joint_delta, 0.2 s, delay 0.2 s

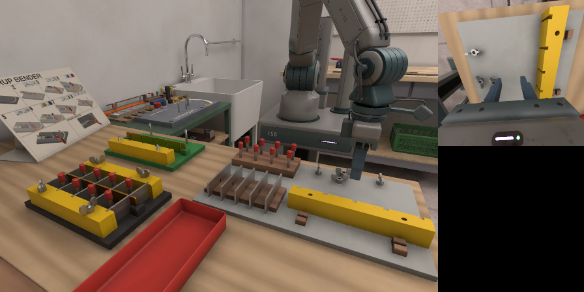R joints -3 29 30 115 -23 41 -41, 458 209 86, 0 -1 -100, 100 -2 0, 41. Torso joints 505. Base. Camera 1043 167 371, -81 -43 -40, -46 89 -3

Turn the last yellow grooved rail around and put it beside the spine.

R507557491360504584461500 B500500500
